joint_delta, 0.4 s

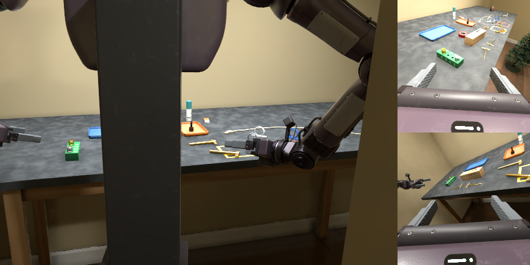R joints -31 55 -22 92 -3 46 -130, 348 -231 130, 62 77 -14, 67 -61 -41, 110. L joints -1 68 -45 65 6 56 -129, 445 429 128, 64 -69 -33, -72 -69 3, 110. Torso joints 945. Base. Camera -800 -81 543, 95 -2 -31, -2 -100 2

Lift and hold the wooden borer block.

R489503503508505500498500 L487504507505510502504500 B568472544
